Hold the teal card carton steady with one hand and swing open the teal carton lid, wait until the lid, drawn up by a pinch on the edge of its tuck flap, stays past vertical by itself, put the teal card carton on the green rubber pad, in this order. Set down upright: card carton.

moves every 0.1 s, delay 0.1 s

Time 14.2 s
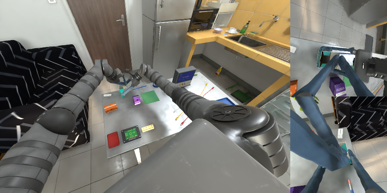C548 R453647396427564476468500595051e551604345 L462629401529584545585456528000e431573289

hold
L500500500500500500510
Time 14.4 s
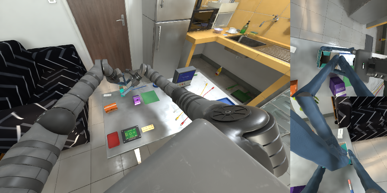C548 R453647396427564476468500595051e551604345 L462629401529584545585456528000e431573289

hold
hold
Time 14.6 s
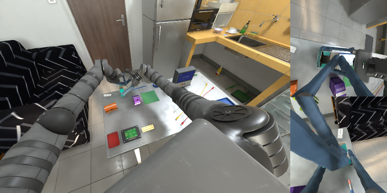C548 R453647396427564476468500595051e551604345 L462629401529584545585456529001e431573289

hold
hold
